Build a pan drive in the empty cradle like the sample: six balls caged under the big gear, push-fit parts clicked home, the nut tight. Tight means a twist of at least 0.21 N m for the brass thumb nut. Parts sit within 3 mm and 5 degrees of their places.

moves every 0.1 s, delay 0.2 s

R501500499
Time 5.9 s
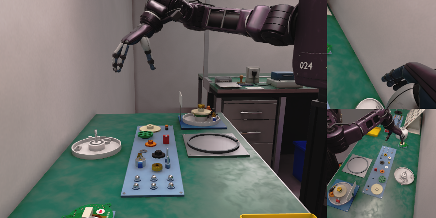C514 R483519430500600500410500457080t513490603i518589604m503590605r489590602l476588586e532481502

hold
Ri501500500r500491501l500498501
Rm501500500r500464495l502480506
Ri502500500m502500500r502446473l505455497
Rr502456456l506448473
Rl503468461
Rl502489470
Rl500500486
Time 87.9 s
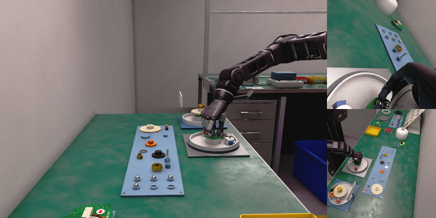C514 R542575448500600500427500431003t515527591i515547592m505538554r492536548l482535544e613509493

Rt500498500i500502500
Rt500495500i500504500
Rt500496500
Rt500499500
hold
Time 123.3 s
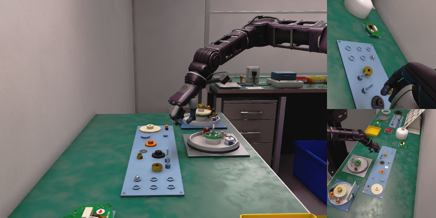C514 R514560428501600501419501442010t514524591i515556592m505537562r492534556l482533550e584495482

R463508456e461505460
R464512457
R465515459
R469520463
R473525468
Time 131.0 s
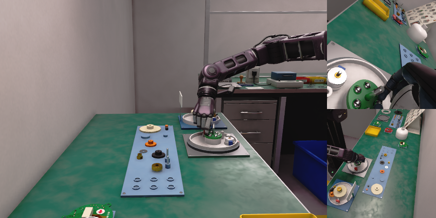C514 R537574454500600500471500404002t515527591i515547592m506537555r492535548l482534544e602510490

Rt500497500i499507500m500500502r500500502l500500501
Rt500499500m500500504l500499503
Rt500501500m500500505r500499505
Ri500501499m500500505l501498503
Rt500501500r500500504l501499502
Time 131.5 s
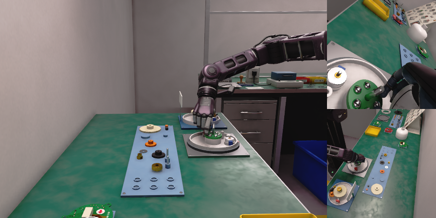C514 R537574454500600500471500404008t514524591i515553592m506537557r492534550l482534545e602510490

Rr500500502l500499502
Rm500500501
Rr500500501l500500501
hold
R500499499l500501501
R497495497500501500500
R492492494500503500500t500497500i500503500
R480492488500508500500
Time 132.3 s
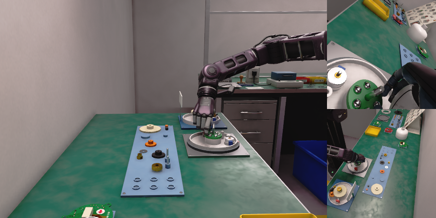C514 R537574454500600500471500404007t514525591i515554591m506537562r492534555l482532549e602510490

R470495483500513500500
R462498479500516500500
R459499477500517500500e469497486
R459500477500517500500
R458499477500518500500
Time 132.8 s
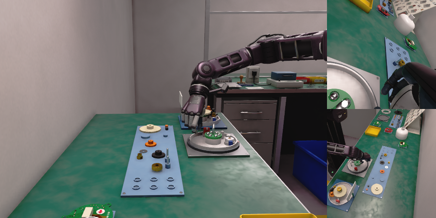C514 R526572448500600500456500410011t514522591i515557591m506537562r492534555l482533550e594510487

R459500477500518500500
R458500477500518501500
R459502477501517501500
R459503477501517501500e469494471
R460503477500517501500
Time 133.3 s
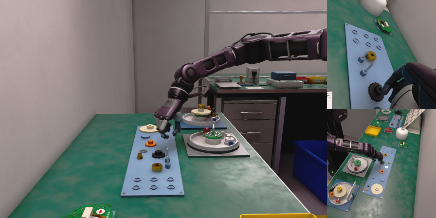C514 R504572437501600499431500428012t514522591i515557592m506537562r492534555l482533550e577508478

R464503480500516501500
R473505484500513500500
R482506490501509500500
R491504494
hold
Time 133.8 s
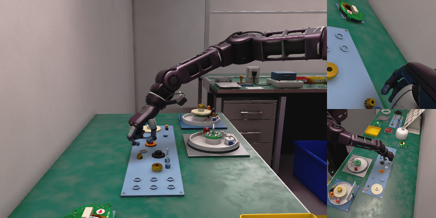C514 R486574427501600499414500449012t514522591i515557592m506537562r492534555l482533550e563508463

hold
hold
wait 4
R503505501500501501500
R504511501
R503515501
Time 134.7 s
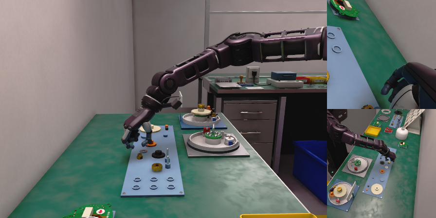C514 R483575426501600500412500452012t514522591i515557592m506537562r492534555l482533550e561508460

R501514500
R501511499
R501507499
hold
hold
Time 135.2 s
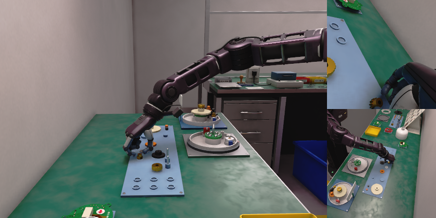C514 R484581426500600500412500453012t514522591i515557592m506537562r492534555l482533550e561512460

hold
Rt500505500i500495500
hold
Ri500495500
Ri500495500
Rt500501500i501495500
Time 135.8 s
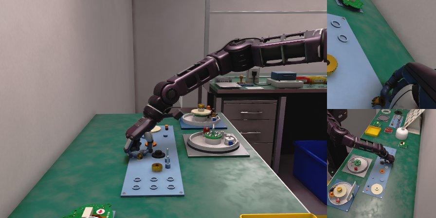C514 R484582426500600500412500453007t514526591i515553592m506537562r492534555l482533550e561513460

Rt500498500i501495500
Rt500499499i500499499
Rt500502498i500498498m500500499r500500499l500500499
Rt501505497i501497497m500500497r500500497l501500498
Ri501497498
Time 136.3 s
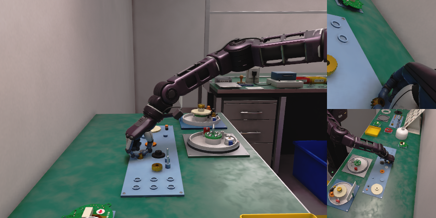C514 R484582426500600500412500453004t514525591i516548592m506537562r492534555l482533550e561513460

Rt501505499i501496499m500500497l501500498
Ri500496499m500500497r499500498l500500498
Rr499500498
Rt500505498i500495498m500500497r500500498l500500498
Ri501495498r500500498
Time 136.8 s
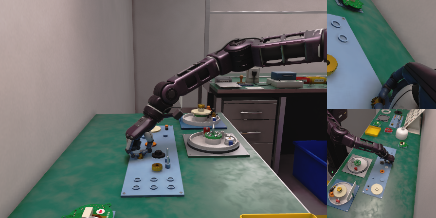C514 R484582426500600500412500453002t515527590i516548591m506537558r492534552l483533547e561513460

R501498499
R502492499t501505498m500500498r500500498l500501498
R505484500500499500500
R516478504500497500500e510480517
R528475509500496500500m500501499r500501499l500501499
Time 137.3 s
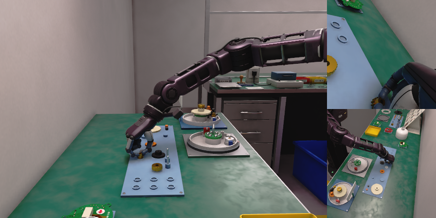C514 R484581426500600500412500453002t514528590i516548592m506537555r492534549l482533545e561512460

R540477513500496500500
R547481514500495501500
R551486515500495501500
R552490516500495500500r500501499e541488532
R552492516500494499500
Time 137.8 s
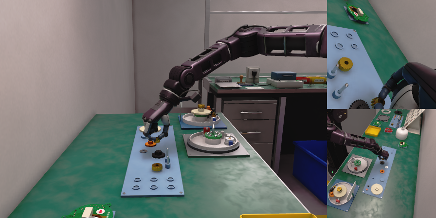C514 R498571431499600500415499447002t515528590i516548592m506538553r492534548l482535543e572501473

R552495516500494500500
R553497516500495500500
R553498516499495500500
R553500516499494500500
R552502516500494500500
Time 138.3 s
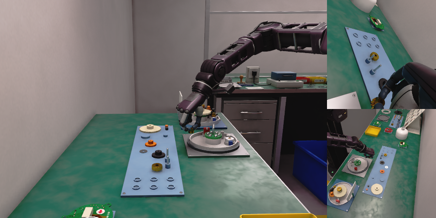C514 R524567440497600500420498440002t515528590i516548592m506538553r492535547l482535543e595499488

R548504514500495500500
R543507513500496499500
R531510510500497499500
R519511506500497499500
R509508502
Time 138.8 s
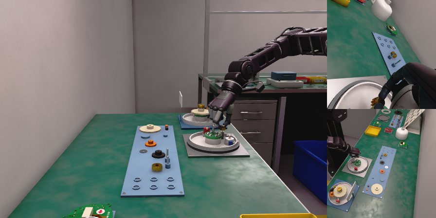C514 R549569447496600499426496433002t515528590i516548592m506538553r492535547l482535543e621504494

hold
hold
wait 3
R499500499
hold
hold
